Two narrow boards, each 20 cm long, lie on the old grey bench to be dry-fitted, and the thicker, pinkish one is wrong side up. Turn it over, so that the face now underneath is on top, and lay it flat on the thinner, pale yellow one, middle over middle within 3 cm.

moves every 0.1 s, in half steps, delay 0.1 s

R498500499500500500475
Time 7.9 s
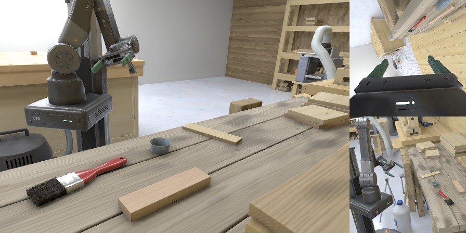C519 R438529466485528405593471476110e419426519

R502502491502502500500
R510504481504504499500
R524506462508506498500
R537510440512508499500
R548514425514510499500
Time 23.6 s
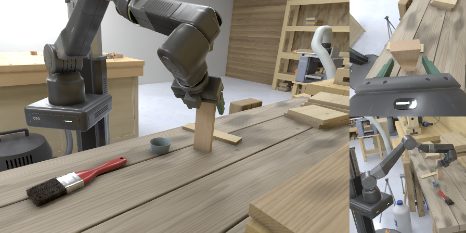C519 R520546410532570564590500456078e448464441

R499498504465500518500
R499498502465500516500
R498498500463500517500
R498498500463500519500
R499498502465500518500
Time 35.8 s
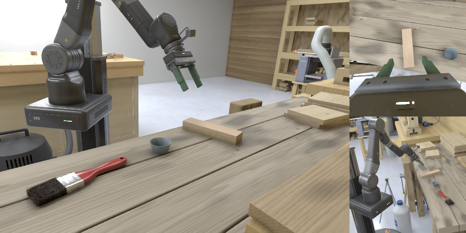C519 R514542452547581465441500419078e427428492

hold
hold
hold
hold
hold
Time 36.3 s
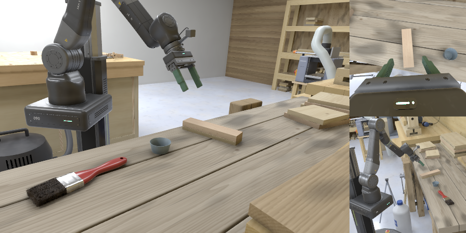C519 R514542452547581465441500419078e427428492

hold
hold
hold
hold
hold
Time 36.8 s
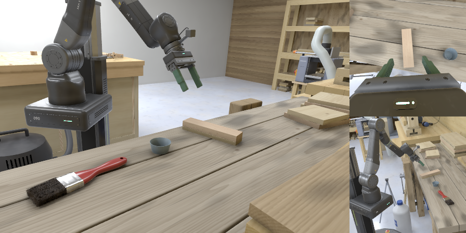C519 R514542452547581465441500419078e427428492

done
